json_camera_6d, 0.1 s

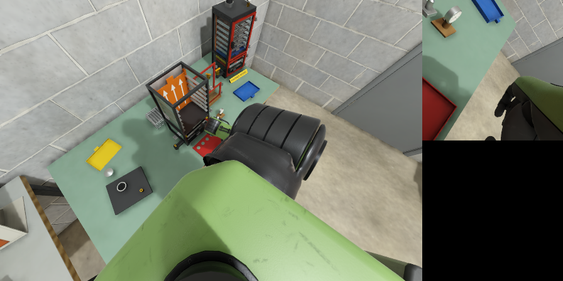R 99 4 812, 13 68 72, 71 -57 41, 19, tips 16 23 106, 17 71 107, 6 43 74, -10 40 66. Base. Head -52 65. Camera 1538, 0 -42 -91
{"arm": {"position": [0.099, 0.004, 0.812], "rotation": [-0.692, -0.458, 0.557, 0.710, -0.571, 0.412], "gripper": 0.019, "thumb": [0.016, 0.023, 0.106], "index": [0.017, 0.071, 0.107], "middle": [0.006, 0.043, 0.074], "ring": [-0.010, 0.040, 0.066]}, "base": [0.000, 0.000, 0.000], "head": [-0.900, 1.134]}

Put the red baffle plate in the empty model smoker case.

{"arm": {"position": [0.097, 0.005, 0.817], "rotation": [-0.731, -0.425, 0.534, 0.670, -0.595, 0.444], "gripper": 0.019, "thumb": [0.017, 0.022, 0.106], "index": [0.016, 0.071, 0.107], "middle": [0.006, 0.044, 0.073], "ring": [-0.010, 0.040, 0.065]}, "base": [0.000, 0.000, 0.000], "head": [-0.900, 1.134]}
